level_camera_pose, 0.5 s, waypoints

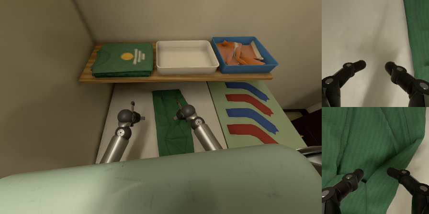R 143 745 374, -2 93 36, 88 -16 45, 37, tips 0 -28 145, 23 102 129, 0 26 146, -23 103 129. L -166 705 337, 3 91 41, 100 1 -8, 30, tips 0 25 145, 23 -103 129, 0 -23 146, -23 -102 129. Base. Head -6 59. Camera 1596, 0 86 52, 100 0 0
R536686344498593536588484545037t500500500i500500500m500500500r500500500 L459676334503591541600501492030t500500500i500500500m500500500r500500500 B500500500 E500500

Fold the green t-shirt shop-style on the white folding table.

R544689363505592539597486520036m500501500r500499501
